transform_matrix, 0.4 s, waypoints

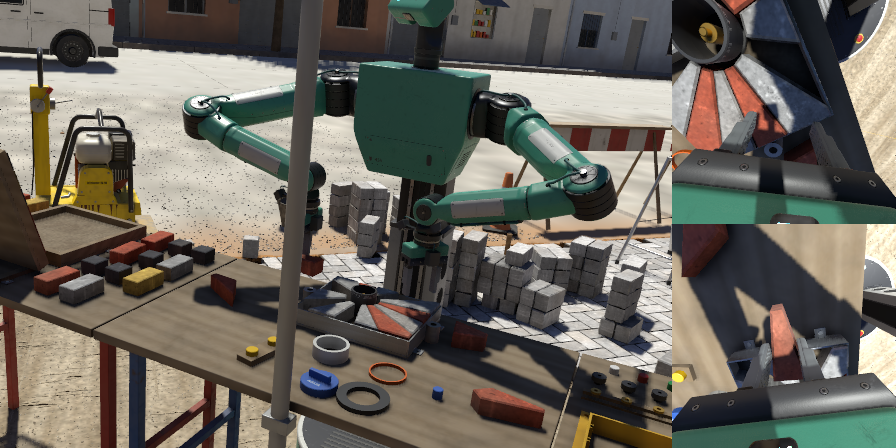R 393 -159 132, 0 0 -100, -100 0 0, 33. L 343 156 101, 1 0 -100, -79 62 -1, 69. Base. Camera 1891 610 748, -87 -39 -30, -44 89 9
right matrix: -0.003 -1.000 0.001 0.393 -1.000 0.003 -0.004 -0.159 0.004 -0.001 -1.000 0.132; gripper: 0.033
left matrix: -0.618 -0.786 0.009 0.343 -0.786 0.618 -0.001 0.156 -0.005 -0.008 -1.000 0.101; gripper: 0.069
base: 0.000 0.000 0.000

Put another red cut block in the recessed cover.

right matrix: -0.617 -0.787 0.008 0.422 -0.787 0.617 0.003 -0.084 -0.008 -0.005 -1.000 0.140; gripper: 0.023
left matrix: -0.132 -0.991 0.006 0.362 -0.991 0.132 -0.001 0.268 0.000 -0.006 -1.000 0.092
